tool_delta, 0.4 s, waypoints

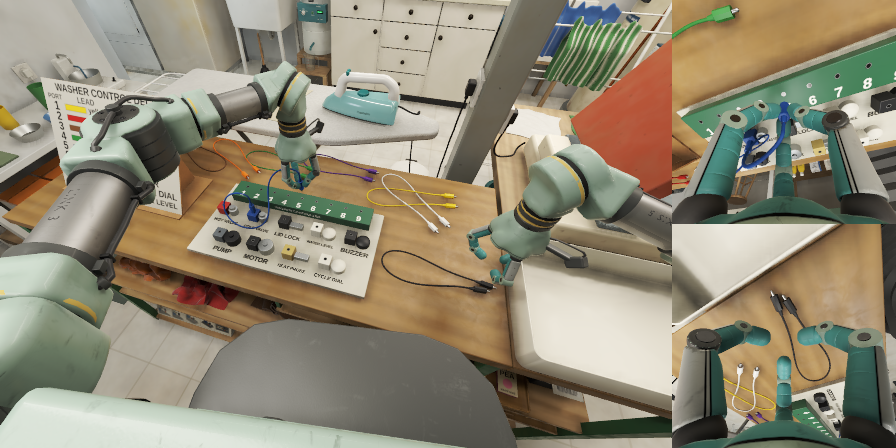R 324 496 289, 0 100 0, -97 0 -26, 34, tips 0 -25 132, 22 12 133, -21 12 132. L -94 483 529, -1 100 0, 99 1 -12, 8, tips 0 13 147, 11 -6 146, -8 -5 146. Base. Camera 1407, 0 78 63, 100 0 0

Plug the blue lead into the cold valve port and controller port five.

R500500500500500500499t500500500i500500500m500500500 L499500529503501500499t501479488i480516484m517514487 B500500500
